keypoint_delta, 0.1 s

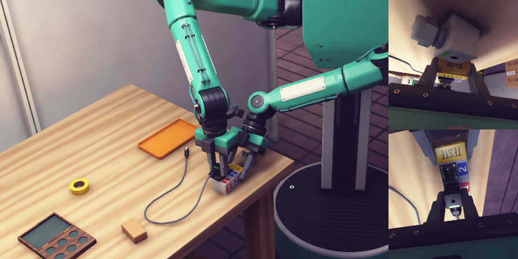R -31 1108 1429, 1 100 -8, 79 -6 -62, 27. L 14 1154 1471, -45 69 -57, 78 0 -62, 49. Camera 1175, -5 56 83, 100 9 0

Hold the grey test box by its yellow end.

R501498490518498498475503532 L500508499495504509510504497
